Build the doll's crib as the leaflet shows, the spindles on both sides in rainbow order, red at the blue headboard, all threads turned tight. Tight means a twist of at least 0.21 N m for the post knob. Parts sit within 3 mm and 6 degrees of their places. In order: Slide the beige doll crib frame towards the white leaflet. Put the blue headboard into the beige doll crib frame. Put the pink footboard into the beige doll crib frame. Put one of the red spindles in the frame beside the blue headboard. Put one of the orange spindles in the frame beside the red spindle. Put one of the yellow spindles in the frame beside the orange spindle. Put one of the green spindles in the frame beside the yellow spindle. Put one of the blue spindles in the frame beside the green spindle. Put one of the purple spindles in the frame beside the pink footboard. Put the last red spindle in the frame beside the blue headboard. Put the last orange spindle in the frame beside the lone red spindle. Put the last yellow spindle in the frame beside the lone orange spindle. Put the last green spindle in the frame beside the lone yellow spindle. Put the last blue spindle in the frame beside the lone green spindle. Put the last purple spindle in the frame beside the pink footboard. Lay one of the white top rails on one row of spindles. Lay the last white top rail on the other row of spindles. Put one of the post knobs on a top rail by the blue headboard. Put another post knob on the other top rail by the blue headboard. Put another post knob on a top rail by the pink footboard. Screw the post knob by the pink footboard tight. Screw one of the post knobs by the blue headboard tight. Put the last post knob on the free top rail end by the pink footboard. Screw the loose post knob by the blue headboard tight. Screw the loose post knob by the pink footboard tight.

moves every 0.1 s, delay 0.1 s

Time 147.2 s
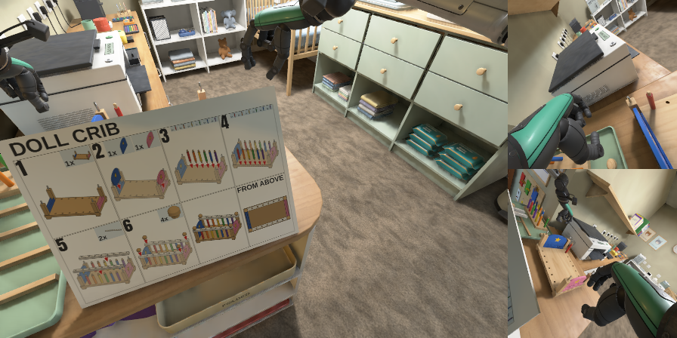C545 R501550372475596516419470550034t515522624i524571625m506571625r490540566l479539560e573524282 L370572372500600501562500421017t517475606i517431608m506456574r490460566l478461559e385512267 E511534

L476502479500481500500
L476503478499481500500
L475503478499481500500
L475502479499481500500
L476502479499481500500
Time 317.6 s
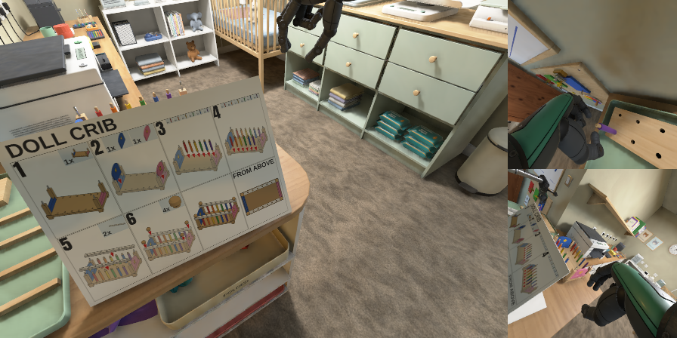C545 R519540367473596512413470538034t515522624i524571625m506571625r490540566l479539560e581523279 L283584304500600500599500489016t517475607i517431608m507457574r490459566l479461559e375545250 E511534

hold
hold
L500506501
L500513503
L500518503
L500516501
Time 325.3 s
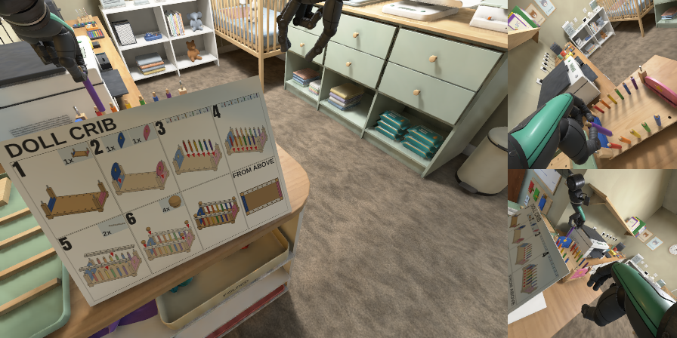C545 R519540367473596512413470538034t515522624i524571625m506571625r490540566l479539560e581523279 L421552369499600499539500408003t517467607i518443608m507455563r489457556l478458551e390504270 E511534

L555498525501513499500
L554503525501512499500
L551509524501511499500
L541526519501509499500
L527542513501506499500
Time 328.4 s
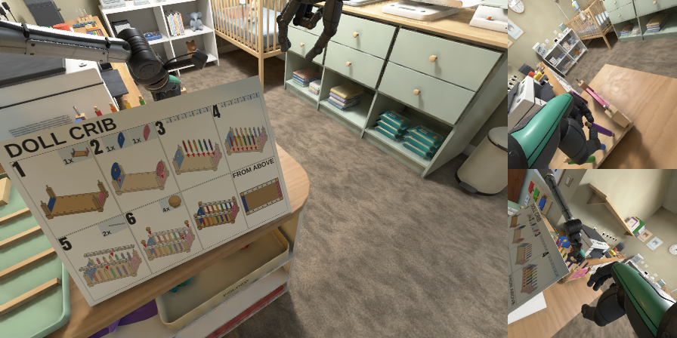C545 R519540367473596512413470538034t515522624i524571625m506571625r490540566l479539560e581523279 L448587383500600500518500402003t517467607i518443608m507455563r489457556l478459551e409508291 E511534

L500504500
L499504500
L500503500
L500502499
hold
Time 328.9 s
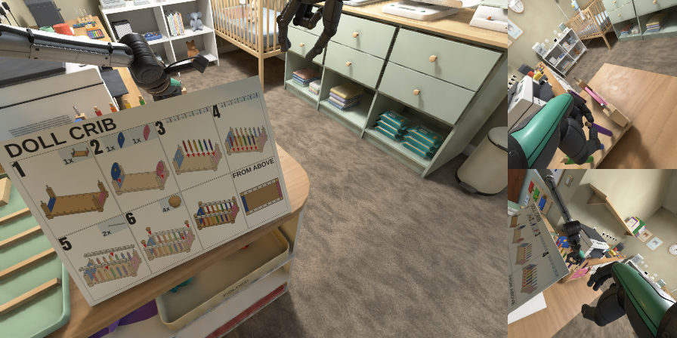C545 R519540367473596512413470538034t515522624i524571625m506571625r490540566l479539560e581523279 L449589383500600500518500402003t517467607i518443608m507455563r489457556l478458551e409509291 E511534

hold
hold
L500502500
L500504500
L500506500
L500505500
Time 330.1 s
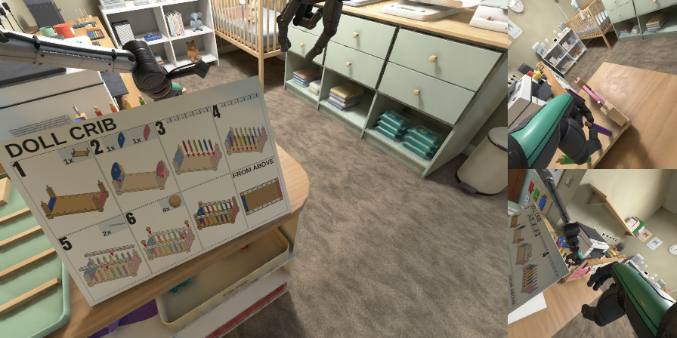C545 R519540367473595512413470538034t515522624i524571625m506571625r490540566l479539560e581523279 L449591383500600500518500402003t517467607i518443608m507455563r489457556l478459551e409509292 E511534

R512503499500502500500 Lt500498499i501504498
R525507499500505500500 Lt500500501i500501500
R540512498500508500500 L500501500t500501500i500499500
R547514497500509500500 Lt500502500i500498500
R551515497500509500500e533507480 Lt500503500i500497500
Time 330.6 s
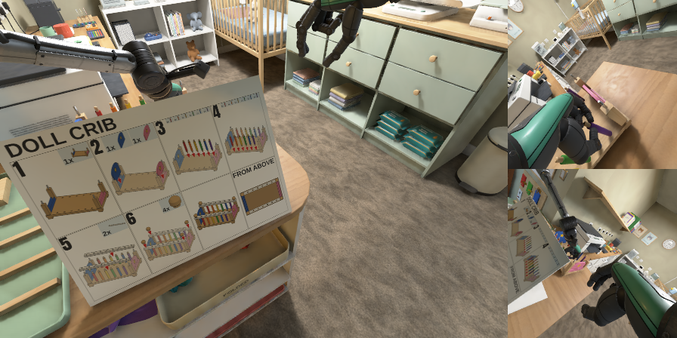C545 R533544367474595515417470546034t515522624i524571625m506571625r490540566l479539560e592526274 L449592382500600500518500402005t517468607i518441608m507455563r489457556l478459551e410509292 E511534

R551515497500509500500e529506481 L500495500t500503500i500497500
R551515497500509500500e526507481 L500477499t500508501i499491500m500501504r500500503l500500502
R551515496499509500500e523508481 L499457499500501500500t500506500m500502507r500501504l500501503
R552516496499510500500e521507481 L495452496500505500500t500503499m500502507r500502507l501502506
R552515496500510500500e520507481 L489461493500509500500i499498500m500500506l501501504
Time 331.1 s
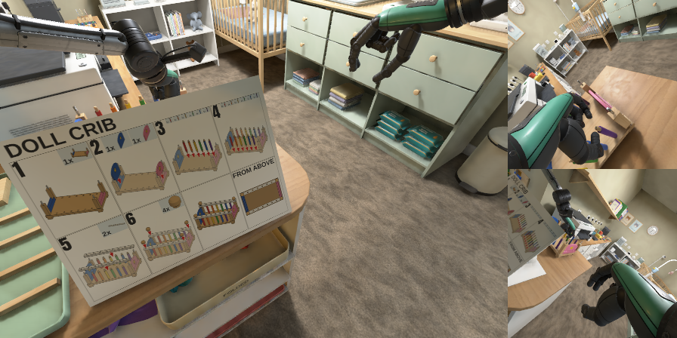C545 R559552366477595518425470559034t515522624i524571625m506571625r490540566l479539560e605530264 L448579382500600500515500401016t517476607i517432608m507457569r490459561l478460555e407506288 E511534

R551515497500510500500e517507483 L483476490500514500500m500499504r500499503l500500503
R550516497500509500500e515507484 L480489489500517500500m499499503r500500502l500500502
R550515498500509499500 L478495489500518500500r500500502
R550516497500509499500 L478498488500518501500m500500501
R549514497500509500500 L478497488500519501500r500501501l501500501
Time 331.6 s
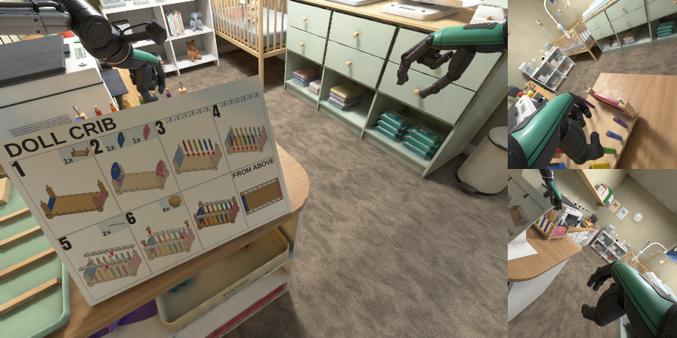C545 R587561364480596522437470572034t515522624i524571625m506571625r490540566l479539560e613534256 L438571376500600500484500401017t517476606i517431608m506457574r490459565l478460559e394509279 E511534

R546514497500509500500 L478498487500519500500
R538512498500508500500 L477499487500519500500l501501501
R530509499500506500500 L477500488500518500500
R520506499500504500500 L478499488500518501500
R513504499 L478500488499519501500
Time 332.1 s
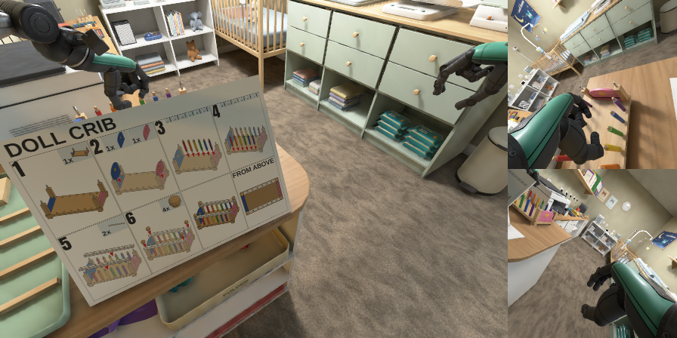C545 R603566364482595524445470578034t515522624i524571625m506571625r490540566l479539560e615536253 L427570370500600501453501412017t517476606i517431608m506457574r490460566l479461560e385518271 E511534

R507501499500501499500e501496499 L478499487499519501500
L478499487499519501500
L478499488500519501500
L478499488500519500500
L478499488499518500500
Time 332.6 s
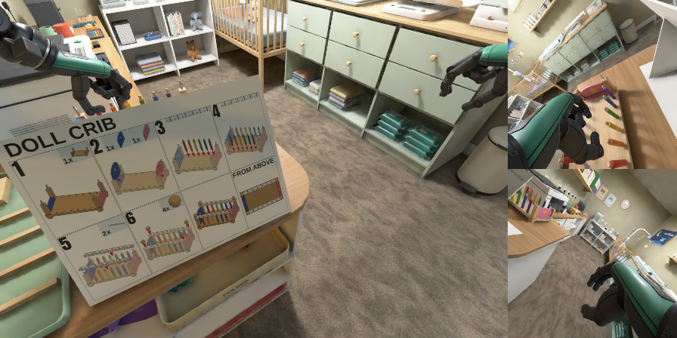C545 R605566363483596524446471579034t515522624i524571625m506571625r490540566l479539560e615535253 L416570364500600500427500432017t517476606i517431608m506457574r490460566l479461560e382523267 E511534

L479498488500518500500
L479498487500519501500
L479499487500519501500
L479498488499519501500
L479499488499519501500
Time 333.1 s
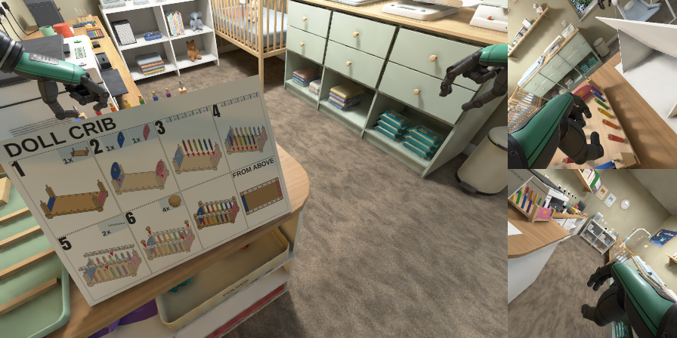C545 R605566363483596524446471579034t515522624i524571625m506571625r490540566l479539560e615535253 L406569358500600501410500456017t517476606i517431608m506457574r490460566l479461560e382524268 E511534

R500500500 L479499487499519501500
L479499487500518500500
L480498488500518500500
L481499489499517501500
L486499492499513501500
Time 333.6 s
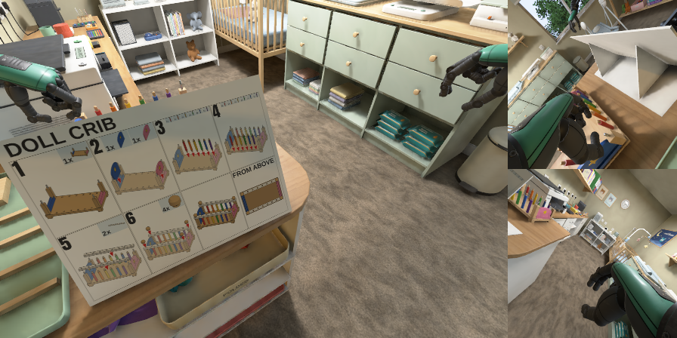C545 R605566363483596524446471579034t515522624i524571625m506571625r490540566l479539560e615535253 L396568353500600501401501487017t517476606i517431608m506457574r490460566l479461560e384523271 E511534

L490500494499509501500
L495499497
hold
hold
L500500500500500500500
hold
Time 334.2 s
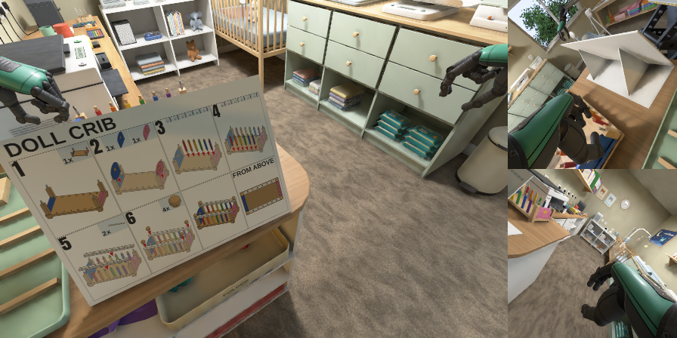C545 R605566363483596524446471579034t515522624i524571625m506571625r490540566l479539560e615535253 L393568351500600500400500495017t517476606i517431608m506457574r490460566l479461560e385522273 E511534

hold
B500500503
B500501513
B500502528
B500503543
B501503555
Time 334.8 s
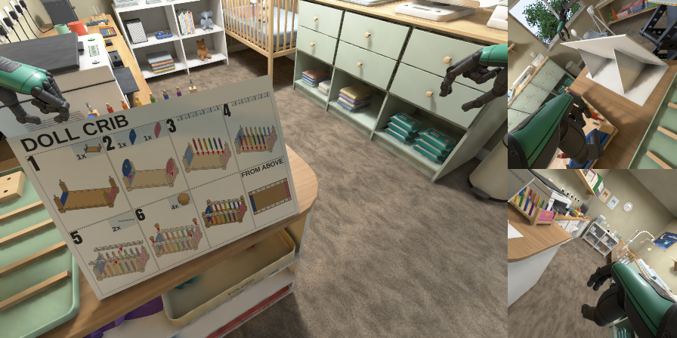C545 R605566363483596524446470578034t515522624i524571625m506571625r490540566l479539560e615535253 L393568351500600500400500495017t517476606i517431608m506457574r490460566l479461560e385522273 E511534

L499500499 B501504566
B500504574
B500505579
B500505580
B501505578
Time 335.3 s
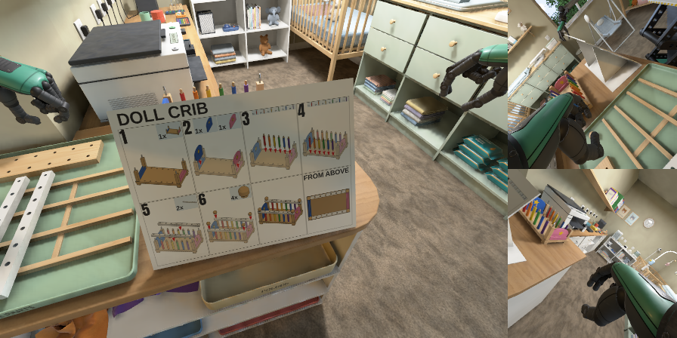C545 R605566363483596524445471578034t515522624i524571625m506571625r490540566l479539560e617535249 L393568351500600500400500495017t517476606i517431608m506457574r490460566l479461560e387522276 E511534

B500504572
B501503564
B500503553
B500502540
B500502525
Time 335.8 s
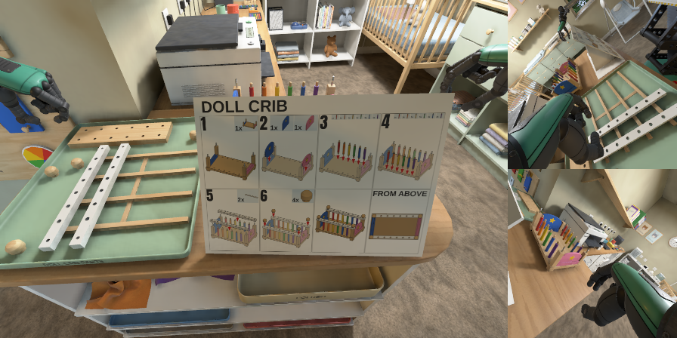C546 R605566363483596524445471579034t515522624i524571625m506571625r490540566l479539560e615535253 L393568351500600500400500495017t517476606i517431608m506457574r490460566l479461560e385522273 E511534

hold
hold
hold
hold
hold
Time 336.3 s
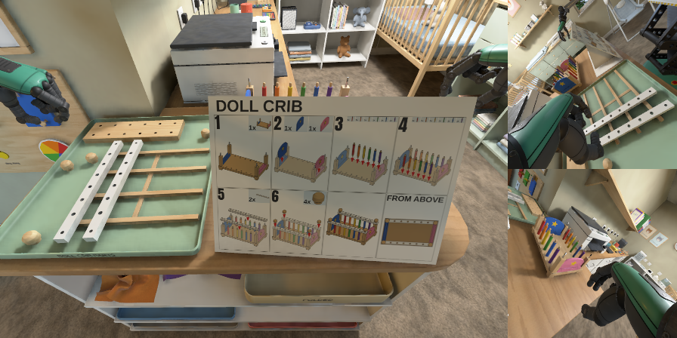C545 R605566363483596524446471579034t515522624i524571625m506571625r490540566l479539560e615535253 L393568351500600500400500495017t517476606i517431608m506457574r490460566l479461560e385522273 E511534

hold
hold
hold
Li500499500
Lt500503506i500494507m499500507
Lt501514515i501482516m499495525
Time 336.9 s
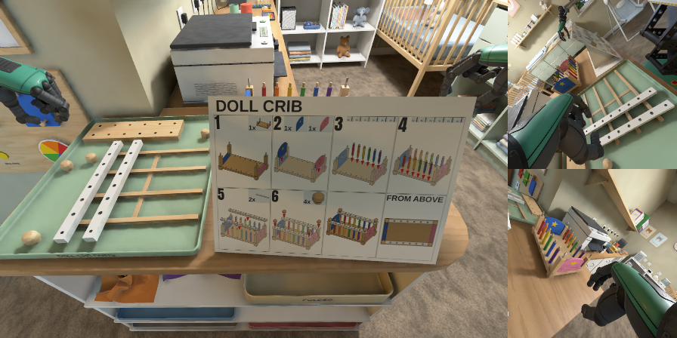C545 R605566363483596524446471579034t515522624i524571625m506571625r490540566l479539560e615535253 L393568351500600500400500495018t517476608i517429611m506457576r490460566l479461560e385522273 E511534

Lt500526517i504471515m499470544
Lt499529510i505473507m497448540
Lt499521502i506487501m499450523
Lt498510499i504494499m503469505
Lt498504499m503485500
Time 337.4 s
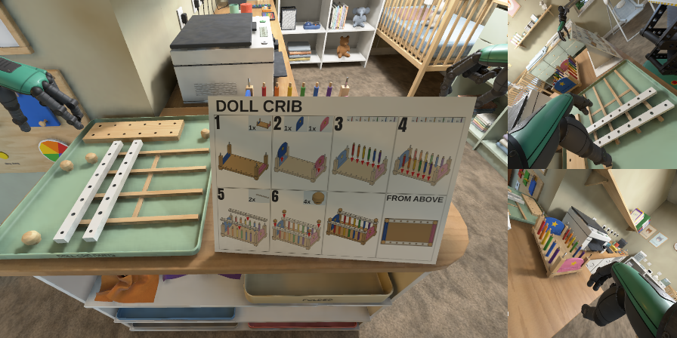C545 R605566363483596524446471579034t515522624i524571625m506571625r490540566l479539560e615535253 L393568351500600500400500495096t516510624i523396625m504401626r490460566l479461560e385522273 E511534

hold
hold
L499499499t500501500
L497499499
L494498498500499501500
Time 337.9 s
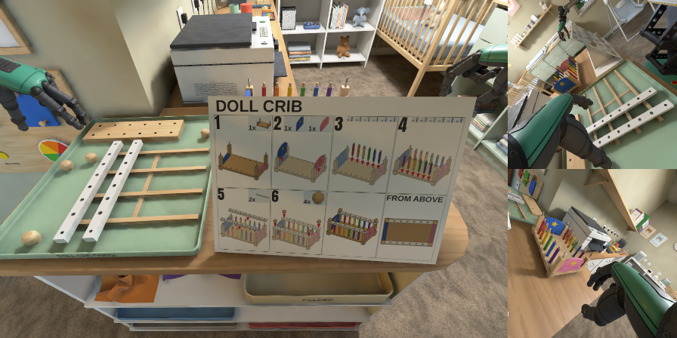C545 R605566363483596524446471579034t515522624i524571625m506571625r490540566l479539560e615535253 L393568351500600500400500495096t515513623i524394624m506394626r490460566l479461560e385522273 E511534

L491497497501498501500
L488495495501497501500e496498494
L485495493501496501500e495497492
L483495492501496502500e495496491
L481496491501496502500e495496490
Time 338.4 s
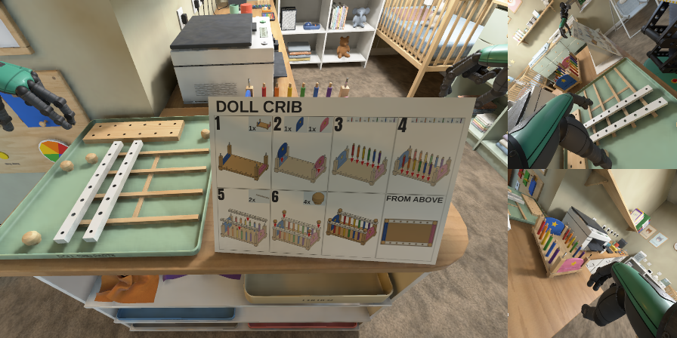C545 R605566363483596524445471579034t515522624i524571625m506571625r490540566l479539560e615535253 L386566348497600502401498489096t515512623i524394624m506394626r490460566l479461560e383522269 E511534

L479496490501495501500e494498490
L477496489500495501500e495500489
L476498487500494501500e494501488
L476499486500494500500e494501488
L477502485500494500500e494501486
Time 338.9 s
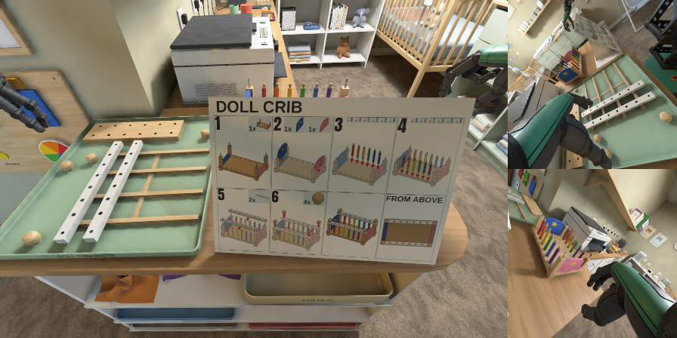C545 R605566363483596524445471578034t515522624i524571625m506571625r490540566l479539560e615536253 L375565343496600502402497480096t515512623i524394624m506394626r490460566l479461560e380522263 E511534

L478504484500495500500e493504487
L479507484500494499500e493507486
L481510484500494498500e493507487
L484512485500495497500e494509488
L488514487499496497500e495512491
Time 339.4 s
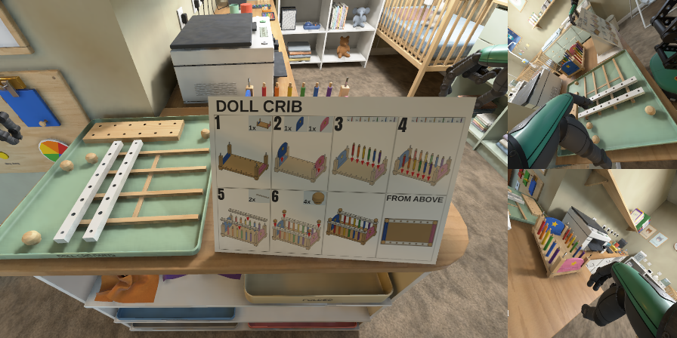C545 R605566363483596524446471579034t515522624i524571625m506571625r490540566l479539560e615535253 L364569335500600503405500470096t515512623i524394624m506394626r490460566l479461560e376525256 E511534

L491517489499497497500e496512494
L495519491499498497500e497513494
Re500500500 L499520493499498496500e497515496
L504520496498499496500e498516497
L508520499498501496500
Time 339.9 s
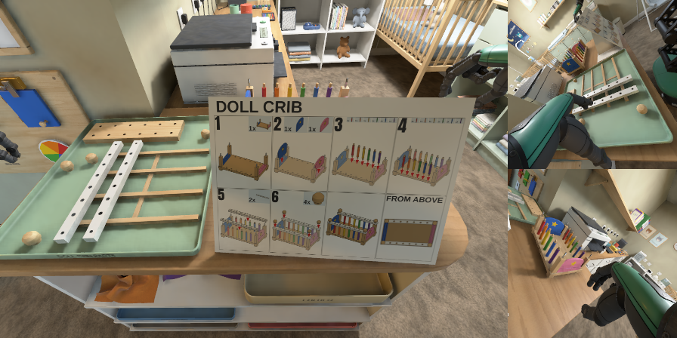C545 R605566364483596524445471579034t515522624i524571625m506571625r490540566l479539560e615536253 L363578331505600501406505466096t515512623i524394624m506394626r490460566l479461560e375532254 E511534

L511519502499502496500
L514519505499502496500
L517515508499503497500e502512508
L519512510499504498500e503509510
L521509512500505498500e504507512
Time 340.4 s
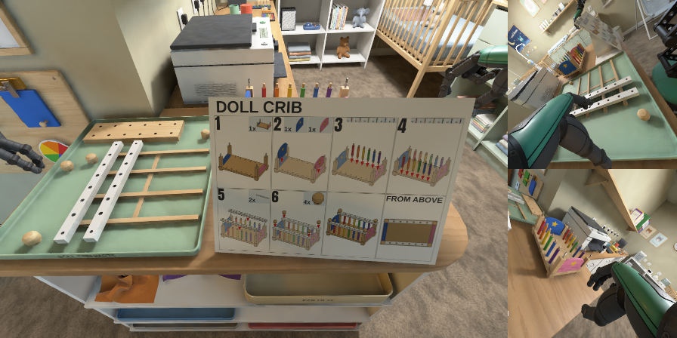C545 R605566363483596524446471579034t515522624i524571625m506571625r490540566l479539560e615535253 L371587334511599498405510471096t515512623i524394624m506394626r490460566l479461560e376538257 E511534

L522507514500506499500e505505514
L521505513500506500500
L521501515501506501500
L520499514500506501500e507501512
L518496514501506502500e506497514
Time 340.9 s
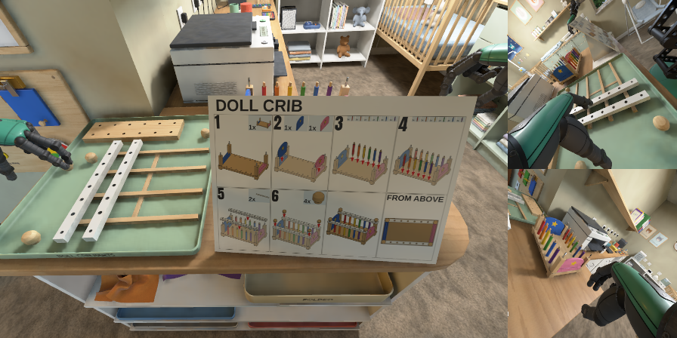C546 R605566363483596524446471579034t515522624i524571625m506571625r490540566l479539560e615535253 L381589341511599497402510481096t515512623i524394624m506394626r490460566l479461560e379541264 E511534

L517493513501505502500e506496511
L516493512501505503500e505495511
L514492511501505503500e505493511
L511492511501504503500e506493509
L510491509501504503500e505494508
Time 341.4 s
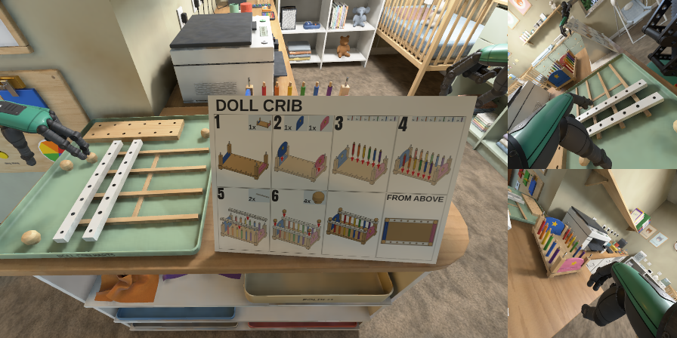C546 R605566363483596524446471579034t515522624i524571625m506571625r490540566l479539560e615535252 L388585346506600498401506489096t515512623i524394624m506394626r490460566l479461560e381538269 E511534

L508491508501503503500e504494508
L506492506501503503500e503494506
L505492506501502503500e503494504
L505492505501502502500e503495503
L503494503501501502500e502496503
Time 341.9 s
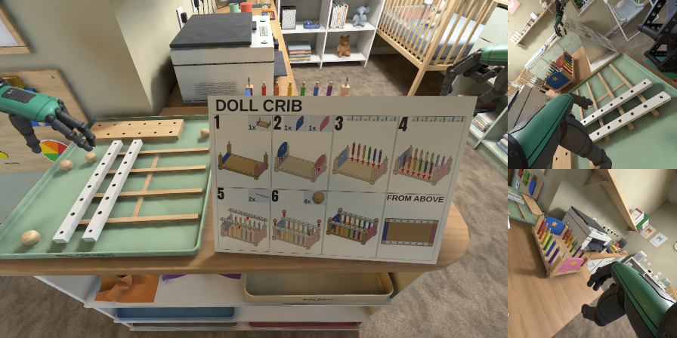C545 R605566364483596524445470578034t515522624i524571625m506571625r490540566l479539560e615535253 L391582350501600499400501494096t515512623i524394624m506394626r490460566l479461560e383535272 E511534

L502497502501501501500e501498502
hold
hold
L500499500
hold
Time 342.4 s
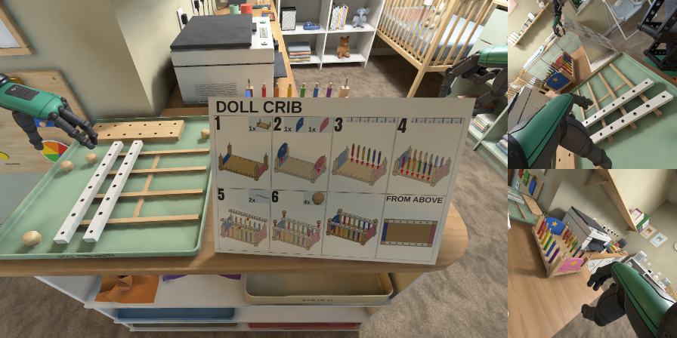C545 R605566364483596524446471579034t515522624i524571625m506571625r490540566l479539560e615536253 L391581351500600500400500494096t515512623i524394624m506394626r490460566l479461560e384535273 E511534

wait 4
L499499499
hold
hold
L500500500
hold
hold
L500504500t500493502i500505501m500505500
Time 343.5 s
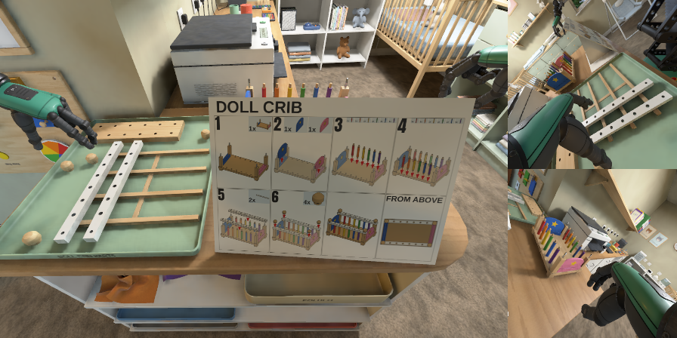C545 R605566364483596524446471579034t515522624i524571625m506571625r490540566l479539560e615536253 L391581351500600500400500494096t515512623i524395624m506394626r490460566l479461560e384535273 E511534

L500508500500500501500t500487502i500511501m500511500
L500511499t500486501i500512501m500511500
L500511499i500511500m500511500
L499511499i500511500m500511500
L499511500i500510500m500512500
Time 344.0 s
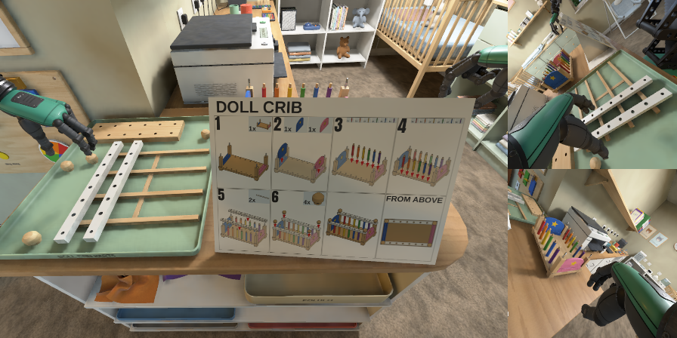C545 R605566364483596524446471579034t515522624i524571625m506571625r490540566l479539560e615536253 L391586351500600500400500494069t515495626i524412626m506411626r490460566l479461560e383536273 E511534

L500511500t500498498i500511500m500512500
L500511500t500492500i500505500m500505500
L500511500t500489500i500505500m500506500
L500511500t500489500i500503500
L500510500t500499499i500504499m500504499
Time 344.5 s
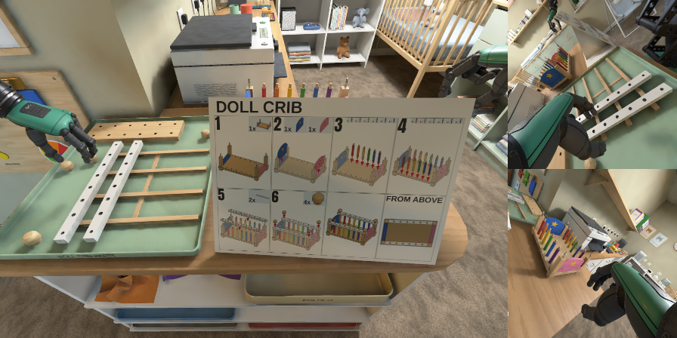C545 R605566364483596524446471579034t515522624i524571625m506571625r490540566l479539560e615536253 L391592351500600500400500494047t515485625i524423626m506424626r490460566l479461560e384538273 E511534

L500510499t500500499i500501500m500501500
L500511500t499500500i500501500
L500511500t500494500i500502500m500502500l500500499
L500510500t500498501i499500500m500500499l500499500
L500507499t500498500i500499500m500499500
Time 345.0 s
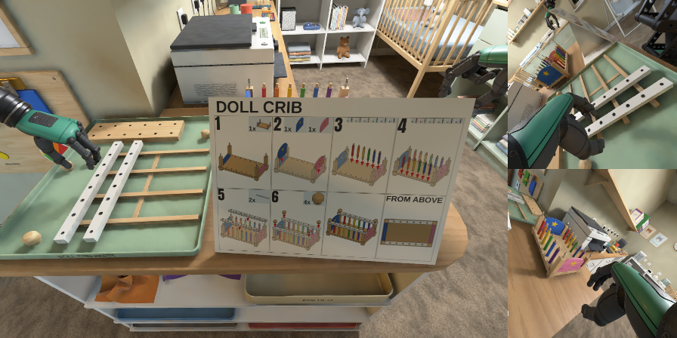C545 R605566364483596524446471579034t515522624i524571625m506571625r490540566l479539560e615536253 L391598351500600500400500494042t515483625i523426625m506426625r490460566l479461559e384539274 E511534

L500504500
hold
Ll500501500
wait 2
L507503492500501501500
L513507485500502501500
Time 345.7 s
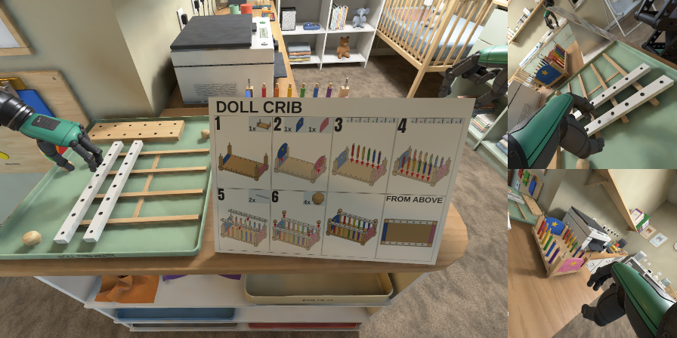C545 R605566364483596524446471579034t515522624i524571625m506571625r490540566l479539560e615536253 L392599350499600500400499495042t515482624i524425625m506424625r490460566l478461560e384539273 E511534

L513515485500503500500
L507520492
L503519497
L501513499
L500507500
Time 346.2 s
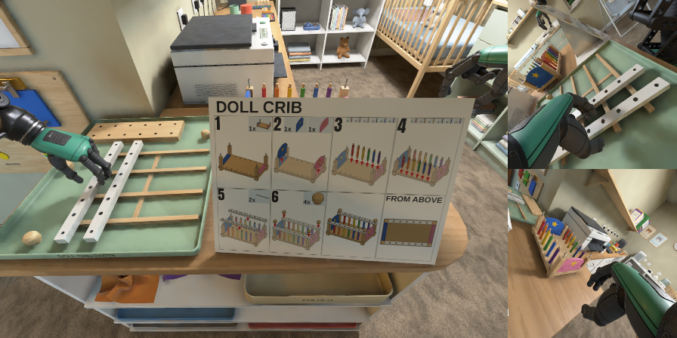C545 R605566364483596524445471579034t515522624i524571625m506571625r490540566l479539560e615536253 L396607346499600500400499497042t515482624i524425625m506424625r490460566l478461560e382541269 E511534

hold
hold
hold
Lt500497500i500503500m500503500
Lt500495500i500505500m500505500
Li500505500m500505500
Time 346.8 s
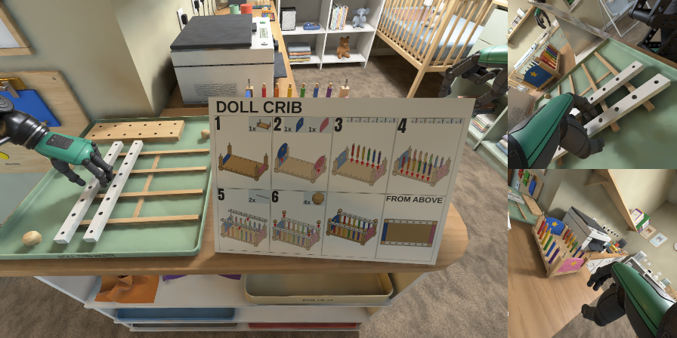C545 R605566364483596524446471579034t515522624i524571625m506571625r490540566l479539560e615536253 L396608346500600500400500497037t515479624i524427625m506427626r490460566l478461560e382541270 E511534

Lt500496500i500505500m500505500
Lt500496500i500505500m500505500
Lt500496500i500505500m500505500
Lt500496500i500505500m500506500
Lt500496500i500506500m500506500
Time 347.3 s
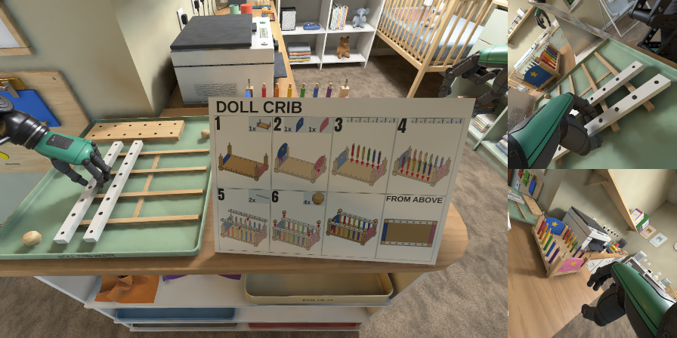C545 R605566364483596524446471579034t515522624i524571625m506571625r490540566l479539560e615536253 L396608346500600500400500497025t515474624i524434626m506434626r490460566l478461560e382541270 E511534

Lt500496500i500506500m500506500
Lt500501500i500506500m500501500
Lt501489497i499505498m500505497r500499499l501499499
Lt502476492i498509496m500510495r500500497l501499497
Lt503467487i497513494m499514493
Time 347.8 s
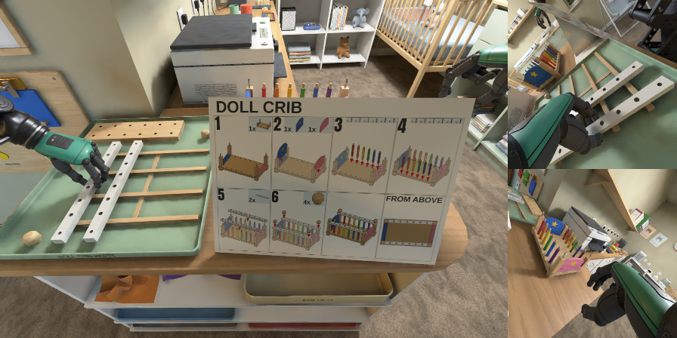C545 R605566364483596524446471579034t515522624i524571625m506571625r490540566l479539560e615536253 L396608346500600500400500497018t515472624i524440626m506439625r490460565l479461559e382541270 E511534

Lt503470488r500500497l501500497
Lt503470488i498515494m499515493r500500497
Ll500500498
Lr500500497l500500498
hold
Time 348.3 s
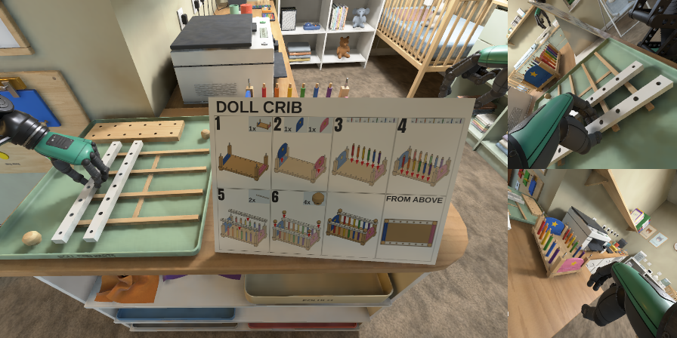C545 R605566364483596524445471579034t515522624i524571625m506571625r490540566l479539560e615536253 L396608346500600500400500497016t515470624i525440625m507439625r490460560l479460554e382541270 E511534

R493499501 L500496500r500499497l500499498
R479499503 L500488499
R463499505 L501474500
R451499506 L502459501500499500500r500499499l500499498
R446498507 L510452506500496500500
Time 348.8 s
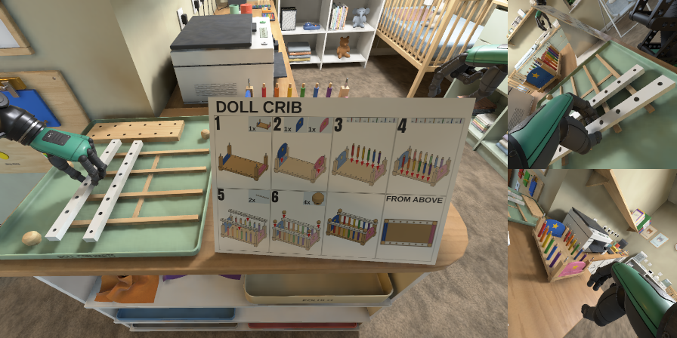C545 R595566365483596524445471579034t515522624i524571625m506571625r490540566l479539560e615535253 L396601346499600500400499497016t515470624i525440625m507439625r490459557l478459552e381539268 E511534

R445498508e494494509 L523456513500490500500e500489500
R450499507e493492510 L535468520500485499500t504470488r500499499e502491504
R458499506 L542479525500482499500
R469499504 L544486526500481499500
R479499502 L545488527501481500500
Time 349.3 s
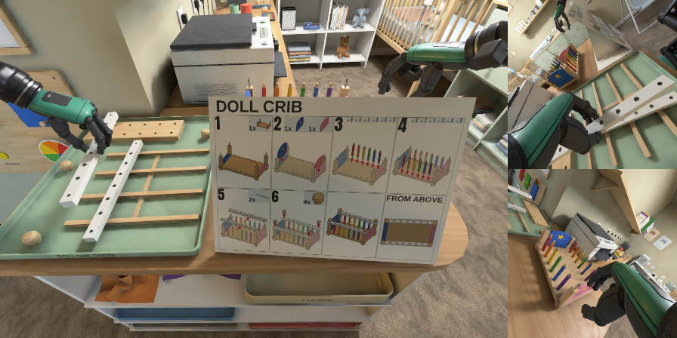C545 R569565369483596524445471579034t515522624i524571625m506571625r490540566l479539560e611533258 L412584356499600499404499472016t515470624i525440625m507439625r490458556l478458551e382535270 E511534

R488499501 L545489526501481500500
L546489526501481499500
R500500500 L546489527501480499500
L546489527501480499500e515492520
L546489527501481500500
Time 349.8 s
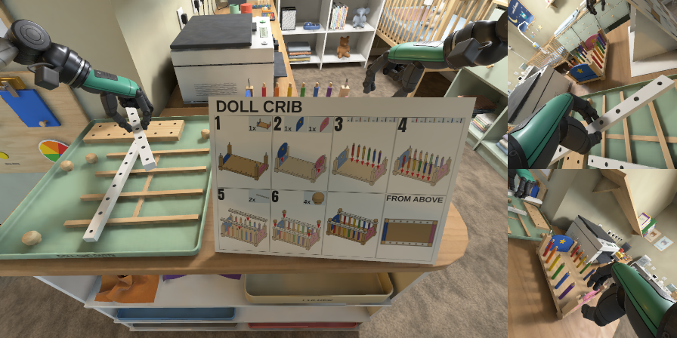C545 R566565369483596524445470578034t515522624i524571625m506571625r490540566l479539560e611533259 L432579368499600499417499445016t515470624i525440625m507439625r490458556l478458551e388534279 E511534

L545489526501481500500
L545489526501481500500
L545489526501480499500
L546489527501480499500
L546490526501481500500e536487525
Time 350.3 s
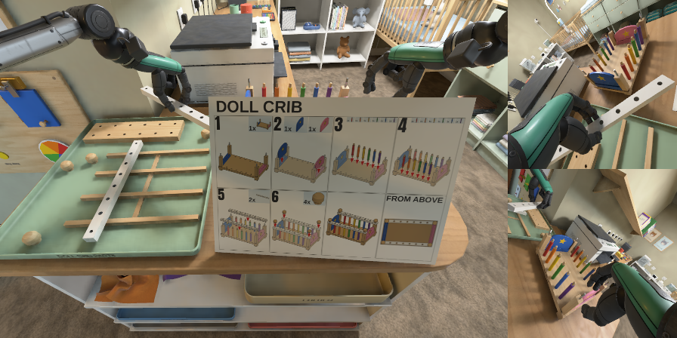C545 R566565369483596524445470578034t515522624i524571625m506571625r490540566l479539560e611533259 L457574382500600499443499418016t515470624i525440625m507439625r490458556l478458551e401529291 E511534

L545490526501481500500e540486524
L544489526501481500500e545486523
L541490524500482500500
L535491520501485501500
L526494515501488501500
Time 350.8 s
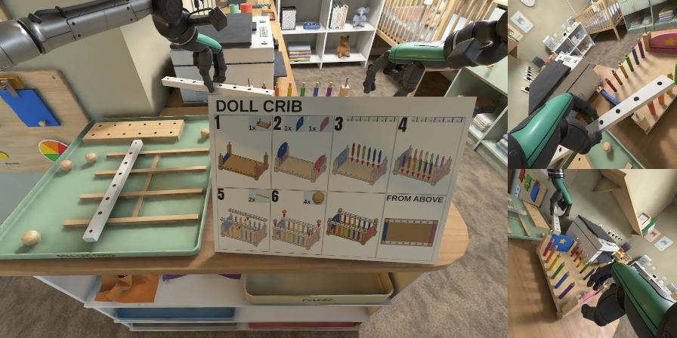C546 R566565369483596524445470578034t515522624i524571625m506571625r490540566l479539560e610532259 L478569395500600499470499405016t515470624i525440625m507439625r490458556l478458551e422523302 E511534

L517496510501492500500
L510498506501495500500
hold
L501499500
hold
